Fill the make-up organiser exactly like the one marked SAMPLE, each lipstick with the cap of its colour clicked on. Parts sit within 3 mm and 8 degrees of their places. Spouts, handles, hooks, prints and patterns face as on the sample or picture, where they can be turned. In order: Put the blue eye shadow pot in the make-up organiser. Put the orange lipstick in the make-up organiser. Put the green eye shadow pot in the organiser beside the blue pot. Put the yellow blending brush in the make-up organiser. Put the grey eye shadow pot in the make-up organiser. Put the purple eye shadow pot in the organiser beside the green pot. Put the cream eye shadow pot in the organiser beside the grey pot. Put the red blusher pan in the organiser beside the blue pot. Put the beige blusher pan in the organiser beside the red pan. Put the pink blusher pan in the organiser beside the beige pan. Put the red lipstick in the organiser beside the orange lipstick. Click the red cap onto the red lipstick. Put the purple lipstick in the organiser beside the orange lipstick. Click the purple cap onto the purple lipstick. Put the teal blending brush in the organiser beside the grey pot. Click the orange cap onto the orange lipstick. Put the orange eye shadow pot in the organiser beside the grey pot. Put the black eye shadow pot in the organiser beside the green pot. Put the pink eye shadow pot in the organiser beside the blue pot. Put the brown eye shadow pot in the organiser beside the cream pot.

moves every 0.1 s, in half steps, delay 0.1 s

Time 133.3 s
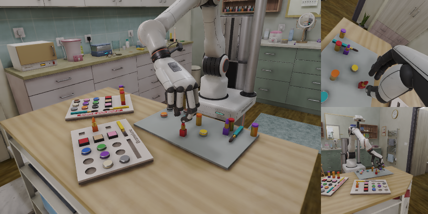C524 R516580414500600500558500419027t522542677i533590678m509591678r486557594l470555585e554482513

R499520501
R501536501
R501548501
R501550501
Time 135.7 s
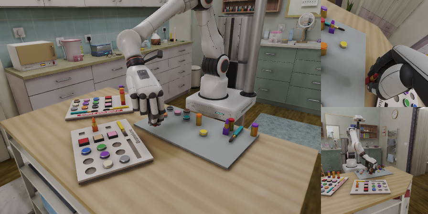C524 R488587421501600500538500407008t521552676i535585679m509577676r486560580l469560573e544486511

R397498528500526503500
R395498527500526503500t503507498i498491498m500501501r500501499
R394502528500528503500t503505499i498492498m500502501
R398508527500528503500t503504499m500502501r500501500
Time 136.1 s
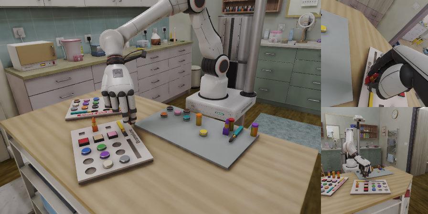C524 R465587427501600500518500402008t521552677i535586679m509577676r486561579l469560572e536489511

R409516525500524503500t502503499i498494498m500502501r500500501l501499501
R425522519500518503500t502503499m500502501r500499503l501498502
R451518512500512503500t501503499i499495498r500499504l501498503
R474512507500508503500t501504499m500501500r500499504l501499503
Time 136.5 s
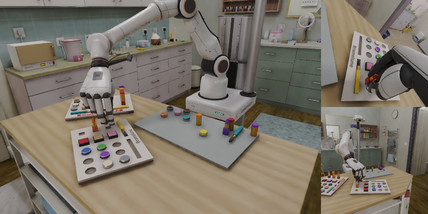C524 R446591431502600500501500400012t522549677i533585679m509579677r486560581l469558574e527494511

Rt501507498i499494498m500499499r500500502
R501500501t502510497i499493498m500498499r500500499l501500499
Rt502513496i499492497m500497498r499501497l500501498
Ri498491497r499501497l500501497
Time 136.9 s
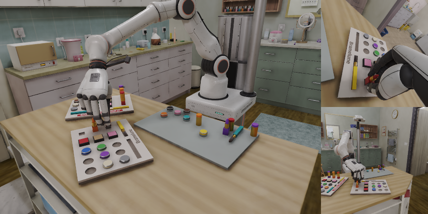C524 R444592432501600500499500400010t521550677i534585678m509578676r486559583l470558576e525495511

R501500499501498504500i498490497m500498499r500501497
R503502497504492510500t503511497r500501498l500501498
R503504497506486513500
R503506497505490512500
